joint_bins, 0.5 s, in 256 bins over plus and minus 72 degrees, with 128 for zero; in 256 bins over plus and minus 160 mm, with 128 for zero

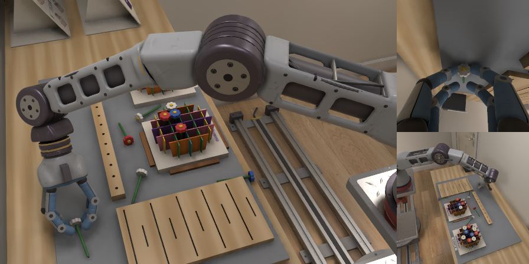R joints 28 68 50 29 80 130, 939 -215 36, -1 55 -84, -97 -19 -12, 21, tips 19 -16 146, 18 21 146, -18 14 146, -18 -14 146. Torso joints 438. Base. Camera 862 333 777, -23 -68 -70, -95 32 0

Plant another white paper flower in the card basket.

128 125 128 128 131 129 12 128 128 128 128 128 128 128 128 128 128 128 128 128 128 128 128
